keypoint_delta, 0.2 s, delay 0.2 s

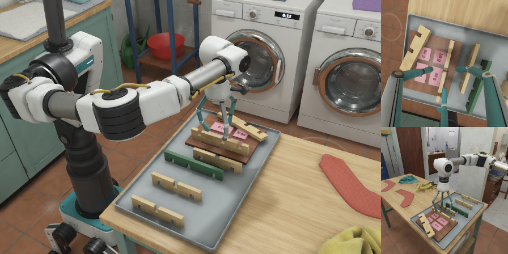R 68 767 943, 5 100 5, -72 7 -69, 68, tips 0 -41 199, 35 20 199, -35 20 199. Base. Camera 857, -2 62 78, 100 4 0

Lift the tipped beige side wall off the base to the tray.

R515500518539496409483502559t500500500i500500500m500500500 B500500500
